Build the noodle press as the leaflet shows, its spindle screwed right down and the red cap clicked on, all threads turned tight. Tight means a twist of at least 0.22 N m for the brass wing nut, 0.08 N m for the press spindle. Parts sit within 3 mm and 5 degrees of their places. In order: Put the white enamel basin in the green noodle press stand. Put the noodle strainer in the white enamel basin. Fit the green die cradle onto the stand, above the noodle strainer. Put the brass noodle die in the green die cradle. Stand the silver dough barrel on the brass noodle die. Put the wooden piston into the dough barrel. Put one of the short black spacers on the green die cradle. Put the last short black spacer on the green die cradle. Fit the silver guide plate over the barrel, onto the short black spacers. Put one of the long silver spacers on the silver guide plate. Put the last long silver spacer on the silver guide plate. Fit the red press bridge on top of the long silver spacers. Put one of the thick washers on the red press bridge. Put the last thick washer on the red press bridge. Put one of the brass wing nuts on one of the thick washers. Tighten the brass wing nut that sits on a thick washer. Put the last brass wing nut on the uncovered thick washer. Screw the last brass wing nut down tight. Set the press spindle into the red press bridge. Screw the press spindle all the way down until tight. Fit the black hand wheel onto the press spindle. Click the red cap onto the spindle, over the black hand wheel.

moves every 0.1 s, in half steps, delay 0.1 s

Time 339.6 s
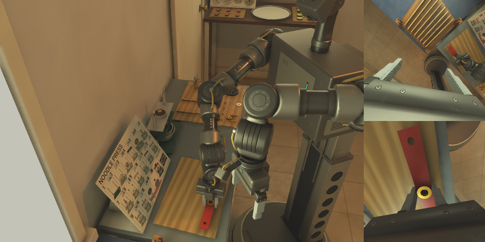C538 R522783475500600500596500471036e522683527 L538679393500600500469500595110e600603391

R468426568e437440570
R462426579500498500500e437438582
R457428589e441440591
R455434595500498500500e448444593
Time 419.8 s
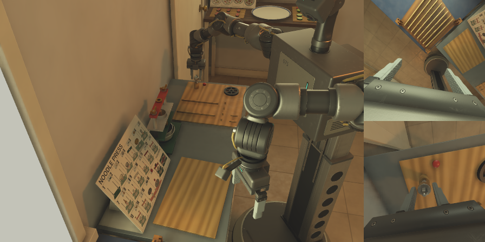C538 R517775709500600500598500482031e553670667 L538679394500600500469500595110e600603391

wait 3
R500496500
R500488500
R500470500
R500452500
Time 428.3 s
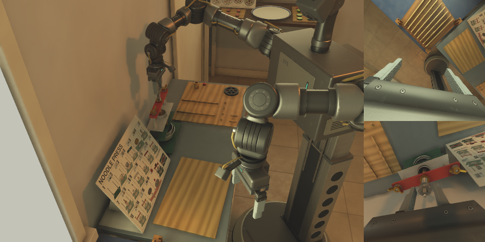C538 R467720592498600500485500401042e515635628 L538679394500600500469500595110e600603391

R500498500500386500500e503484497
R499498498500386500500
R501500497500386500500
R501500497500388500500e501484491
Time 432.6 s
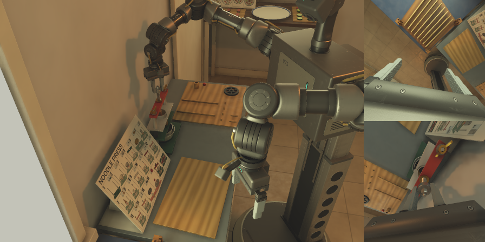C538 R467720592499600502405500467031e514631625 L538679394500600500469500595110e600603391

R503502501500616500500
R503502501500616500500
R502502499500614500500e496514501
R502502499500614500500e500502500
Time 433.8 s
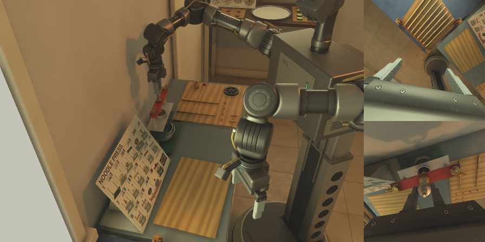C538 R467721591502600500546500589031e514636627 L538679394500600500469500595110e600603391

R500502500498614501500e503504507
R500502500498614501500e505498507
R500502500498612501500
R500502500500612500500
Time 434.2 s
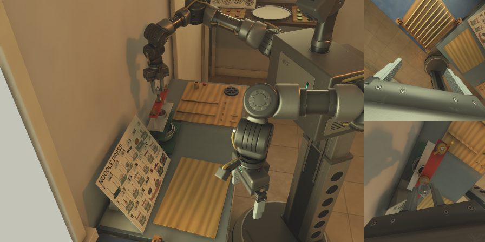C538 R467721591501600498595500530031e514636627 L538679394500600500469500595110e600603391

R500502500500614500500e502504506
R500502500500616500500e503496503
R500502500500614500500
R501502502500614500500e501502504
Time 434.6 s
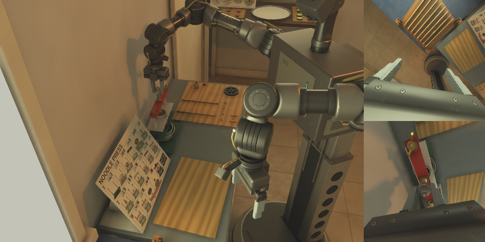C538 R467721591499600498589500454031e514637628 L538679394500600500469500595110e600603391

R501502502500614500500e500498500
R501502502500614500500
R501502502500614500500e499510503
R501502502500612500500e500502500
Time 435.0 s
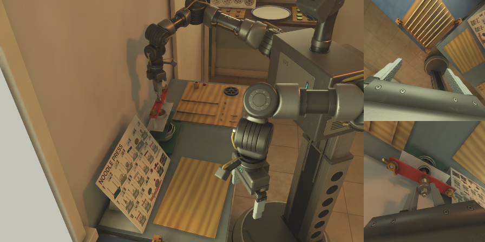C538 R467722591499600499540500408031e514637628 L538679394500600500469500595110e600603391

R501502502501596502500e501492497
R501502502500576500500
R501500502500544500500
R501500502500518500500
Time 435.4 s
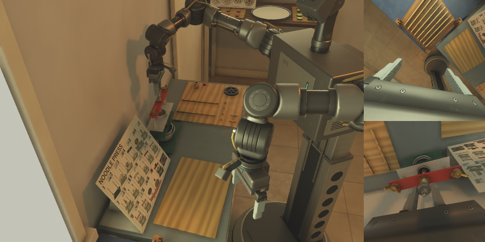C538 R467722591498600500470500405031e514637628 L538679394500600500469500595110e600603391

hold
hold
R501500502500500500511
hold
hold
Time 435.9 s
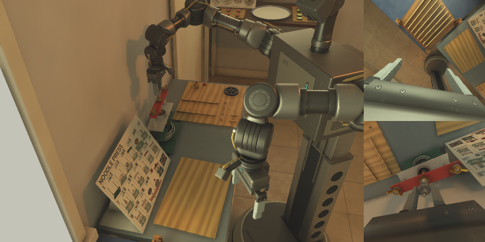C538 R467722592498600501466500406035e514637628 L538679394500600500469500595110e600603391

hold
R500500500500492500500
R501500497500456500500
R501500497500416500500e504484499
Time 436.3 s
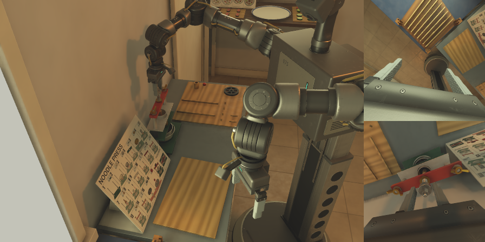C538 R467722592498600500470500404042e514637628 L538679394500600500470500595110e600603391

R499498498500392500500
R500498500500386500500
R500500500500386500500
R502500499500386500500e502484495
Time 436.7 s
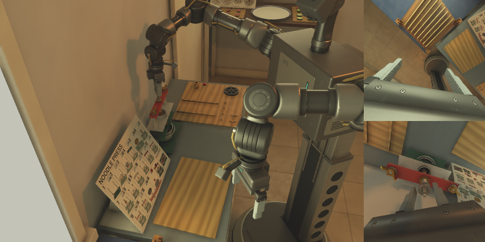C538 R467722591498600499542500409042e515635628 L538679394500600500469500595110e600603391

R499500498500386500500
R499498498500386500500e500492496
R502500499500386500500
R502500499500388500500
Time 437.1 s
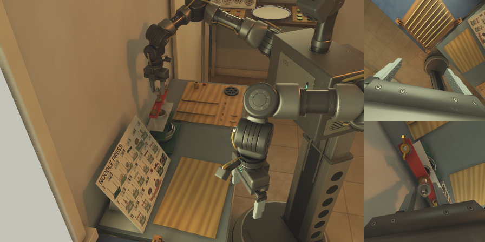C538 R467722591500600498597499475042e515632626 L538679394500600500469500595110e600603391

R502500499500388500500e497504499
R500500500500386500500
R501500502501384502500
R500500500501386502500e499500496
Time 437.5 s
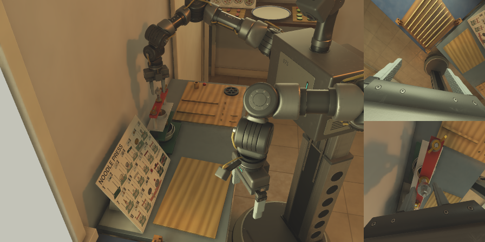C538 R467722591501600498586500551042e514632625 L538679394500600500469500595110e600603391

R502500499500386500500
R503500501500386500500
R500498500500386500500e498496494
R501500502500386500500
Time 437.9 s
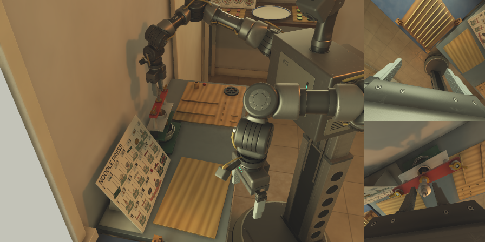C538 R467722591502600499524500597042e514632625 L538679394500600500469500595110e600603391

R501500502500388500500e499500496
R501500502500388500500
R500498500500386500500e499500498
R500498500500386500500
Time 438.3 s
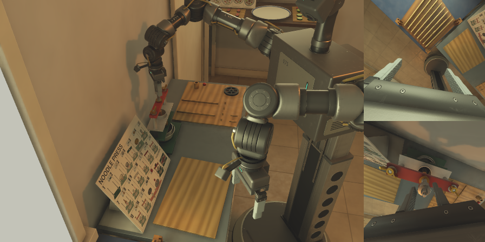C538 R467722591502600501448500586042e514631624 L538679394500600500469500595110e600603391

R501500502500386500500e501500502
R501500502500386500500e500508504
R501500502500386500500
R500500500500386500500
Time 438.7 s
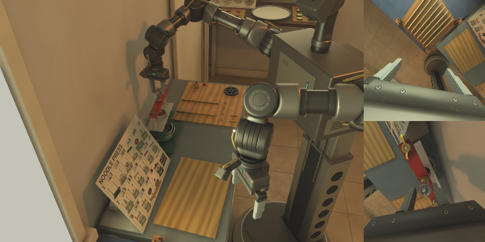C538 R467722592501600502403500524042e514632624 L538679394500600500469500595110e600603391

R500500500500386500500e502502506
R500500500500390500500
R498500501500404500500
R498500501500424500500
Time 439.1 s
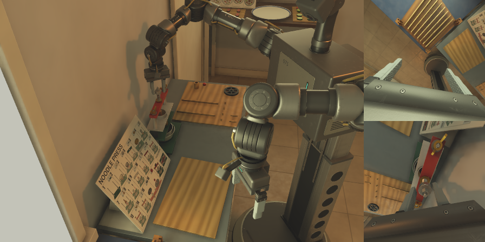C538 R467722592499600502412500452042e514631625 L538679394500600500469500595110e600603391

R500498500500456500500
R502500499500482500500
hold
R500500500500500500460
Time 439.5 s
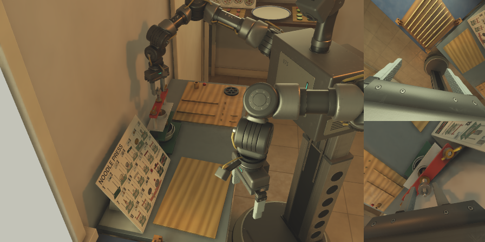C538 R467722592499600502424500435042e514631625 L538679394500600500469500595110e600603391

R500500500500502500460
R500500500500502500460
R500500500500500500464
hold
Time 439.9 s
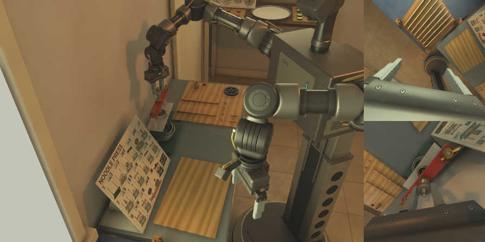C538 R467722591498600501424500435031e514631625 L538679394500600500469500595110e600603391

hold
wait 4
R503500501500544500500
R503500501500588500500
R503502501500612500500
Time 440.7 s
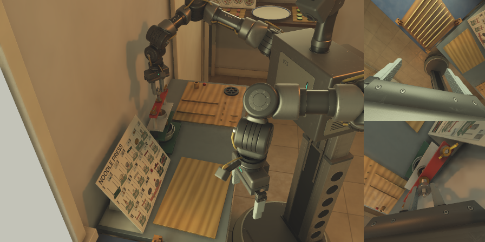C538 R467722591499600502414500450031e514631625 L538679394500600500469500595110e600603391

R503502501500616500500
R503502501500614500500e496512500
R503502501500614500500
R503502501500614500500
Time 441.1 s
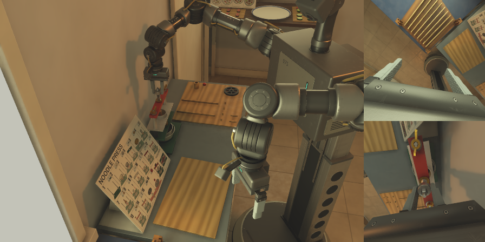C538 R467723591500600502403500526031e513634625 L538679394500600500469500595110e600603391

R502502499500614500500
R502502499500614500500e500502500
R502502499498614501500
R502502499500614500500e501504504
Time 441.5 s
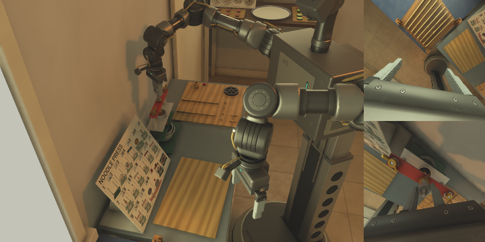C538 R467723591502600501459500591031e513637626 L538679394500600500470500595110e600603391

R502500499500614500500e503496503
R502500499500614500500
R502500499500614500500
R502500499500614500500e502504506
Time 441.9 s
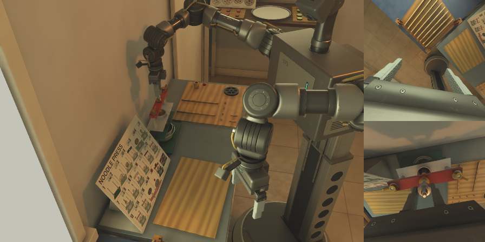C538 R467723591502600500536500593031e513638627 L538679394500600500469500595110e600603391

R502500499500614500500e503494503
R500502500500614500500
R500500500498614501500e501510508
R500500500498614501500e503502507
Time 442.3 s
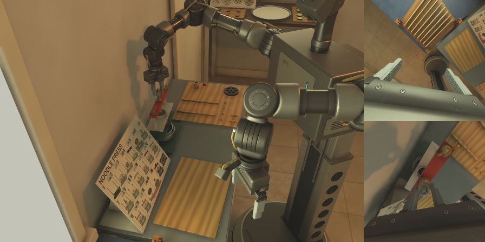C538 R467724591501600498592500540031e513638627 L538679394500600500469500595110e600603391

R500502500500614500500
R500502500500616500500
R500500500500614500500e503496503
R500500500500614500500
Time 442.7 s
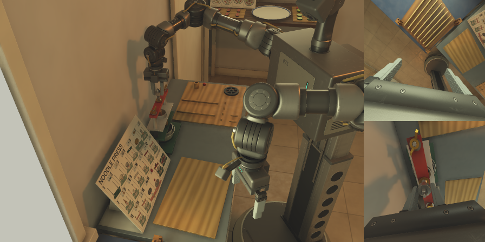C538 R467724591500600498593499463031e514639628 L538679394500600500469500595110e600603391

R500502500501614502500
R501502502501614502500e501500502
R501502502500614500500
R501502502500614500500e499498498
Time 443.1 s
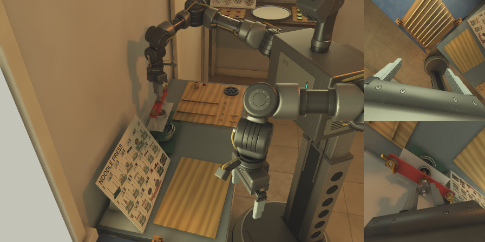C538 R467724591498600499548500412031e514639629 L538679394500600500469500595110e600603391

R501500502500610500500
R501500502500596500500
R501500502500576500500
R501500502500546500500
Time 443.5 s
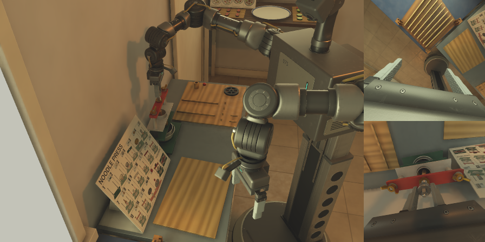C538 R467725591498600500474500403031e514641629 L538679394500600500469500595110e600603391

hold
hold
hold
R501500502500500500511
hold
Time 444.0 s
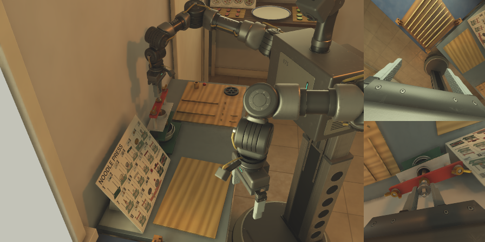C538 R467725591498600500466500406031e513641629 L538679394500600500469500595110e600603391

hold
hold
R499498498500476500500
R499498498500434500500e501488497
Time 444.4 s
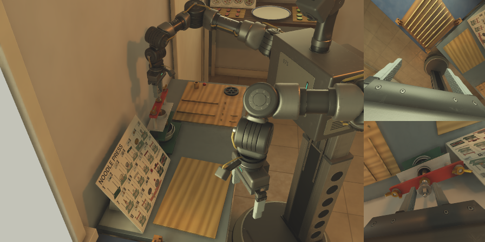C538 R467725592498600500467500406042e514641629 L538679394500600500470500595110e600603391

R499500498500402500500
R502500499500388500500
R502500499500386500500e504484499
R500498500500386500500
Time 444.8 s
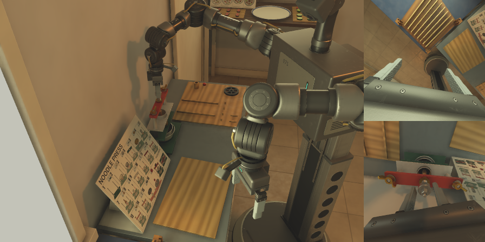C538 R467725591498600499523500403042e514639629 L538679394500600500469500595110e600603391

R499500498500388500500
R501500497500386500500
R502500499500386500500e502482493
R502500499500386500500
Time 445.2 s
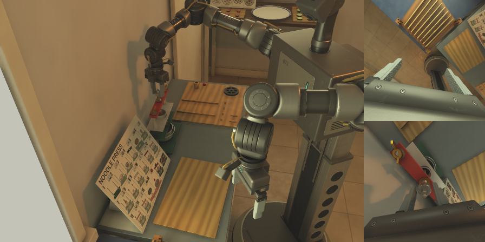C538 R467725591500600498590499456042e514636627 L538679394500600500469500595110e600603391

R500498500501386502500
R502498499500388500500e499498496
R502500499500386500500
R501502502500386500500e497504497
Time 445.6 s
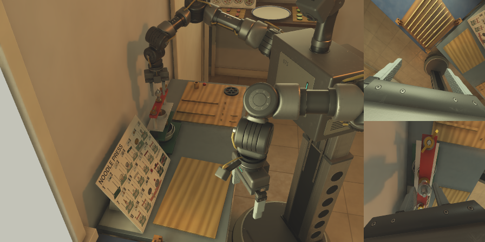C538 R467724591501600498594500533042e514634626 L538679394500600500469500595110e600603391

R501500502500386500500
R500500500500388500500
R502498499500388500500e499500496
R502498499500386500500
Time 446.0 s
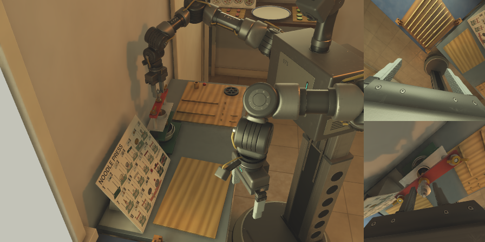C538 R467725591502600499543500590042e513633624 L538679394500600500469500595110e600603391

R501500502500386500500
R501500502500384500500e499498498
R501500502500386500500
R501500502500388500500e502504506
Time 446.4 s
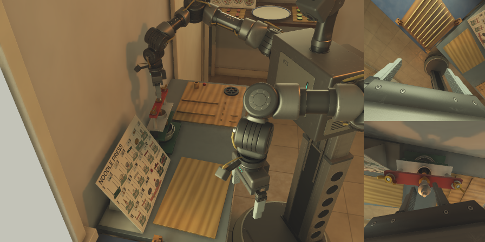C538 R468724591502600501466500594042e513633624 L538679394500600500469500595110e600603391

R501500502500388500500
R501500502500386500500e501502504
R500498500500386500500
R500500500500386500500
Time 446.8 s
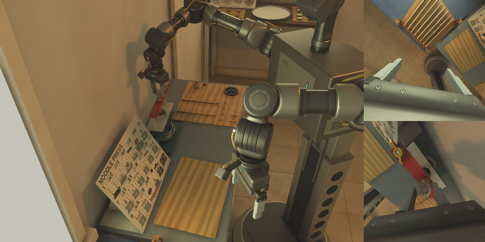C538 R468725592501600502409500542042e513633624 L538679394500600500469500595110e600603391

R498500501500386500500e502504506
R498500501500386500500
R500500500500396500500
R500498500500412500500
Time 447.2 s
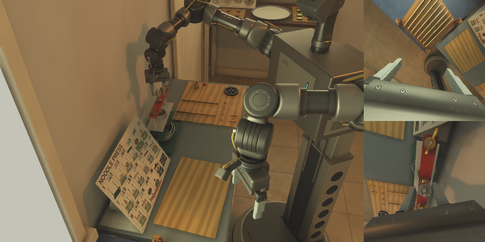C538 R467725592499600502406500466042e514633625 L538679394500600500469500595110e600603391

R500498500500440500500
R500500500500470500500
hold
hold
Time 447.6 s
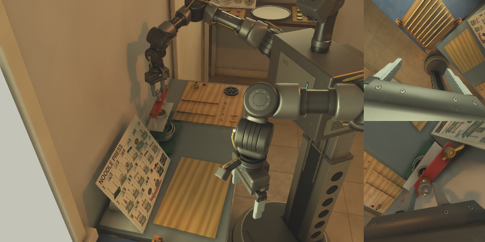C538 R467725592498600501424500435042e514632625 L538679394500600500469500595110e600603391

R500500500500502500460
R500500500500500500460
R500500500500500500460
R503500501500500500469
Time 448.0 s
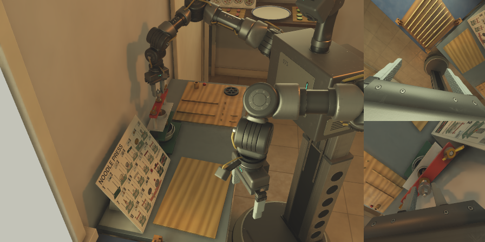C538 R467725592498600501424499435031e514632625 L538679394500600500469500595110e600603391

hold
hold
hold
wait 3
R503500501500544500500
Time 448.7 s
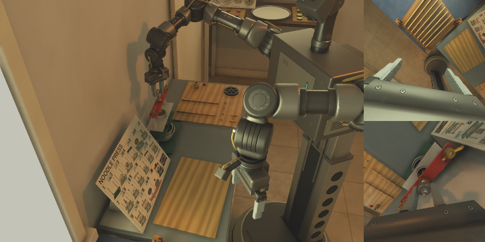C538 R467725592498600501424499435031e514632625 L538679394500600500469500595110e600603391

R503500501500588500500
R503502501499612498500
R503502501499614498500
R504502500500614500500
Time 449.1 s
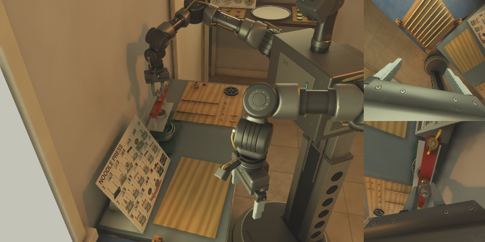C538 R467725592500600502400500497031e513635626 L538679394500600500469500595110e600603391

R504502500500614500500
R504502499500614500500
R504502499500614500500e499510503
R502502499500614500500e499498496
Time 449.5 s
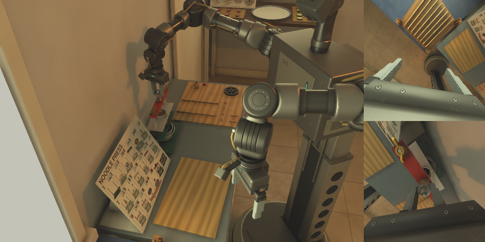C538 R467725592501600502427500569031e513639626 L538679394500600500469500595110e600603391

R502502499500614500500
R502502499500614500500
R502500499500614500500e501502504
R502500499498614501500e503492503
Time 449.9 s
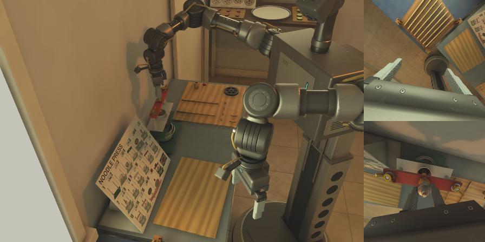C538 R467726591502600501498499600031e513639626 L538679394500600500469500595110e600603391

R502500499498614501500
R499500498498614501500e502504506
R500500500498614501500e501502504
R500500500498614501500
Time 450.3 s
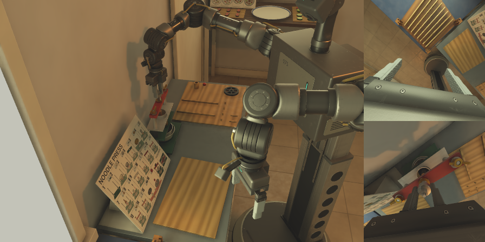C538 R467726591502600499569500572031e513639627 L538679394500600500469500595110e600603391

R500500500498614501500e504506509
R500500500498614501500e502500506
R500500500498614501500
R500502500500614500500
